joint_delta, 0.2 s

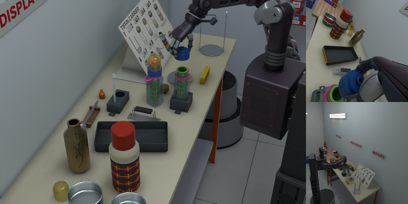R joints 127 53 -111 111 122 -55 -15, 442 -103 1113, 0 0 -100, 39 92 0, 51, tips 13 9 104, 20 72 105, 5 73 105, -9 35 47, -18 35 43. Torso joints 650. Base. Camera -338 1240 2030, 45 -66 -60, -83 -56 -1

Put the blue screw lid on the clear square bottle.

R439507499489527506365485t502525495i499487499m500488498r500500500l500500500 B500500500
